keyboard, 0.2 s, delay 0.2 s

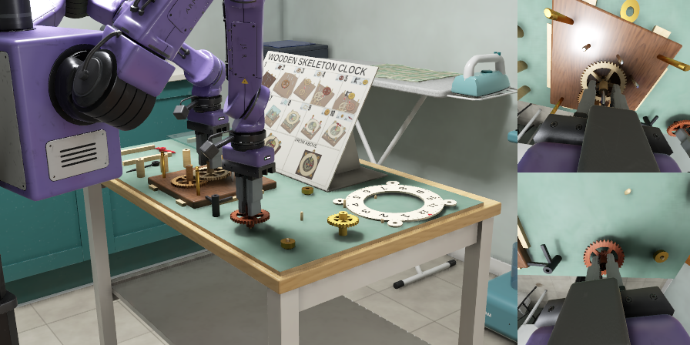R -29 448 1208, 0 100 0, 75 0 -67, 14. L -123 430 1472, 0 100 0, 69 0 -73, 30. Base. Camera 501, -1 30 95, 100 2 0

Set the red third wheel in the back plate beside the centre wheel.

R> a6 r18 w38 x14 L> a2 r41
